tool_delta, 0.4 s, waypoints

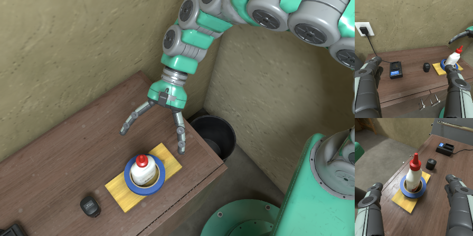R -23 779 288, -30 60 -75, -95 -9 31, 126, tips 0 -75 146, 12 74 147, -12 74 147. L -196 688 -61, -38 38 84, 91 0 41, 126, tips 0 75 145, 12 -74 147, -12 -74 147. Camera 939, 4 91 40, 100 -5 0

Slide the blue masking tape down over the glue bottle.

R515502467500501500500t500500500i500500500m500500500 L500500500
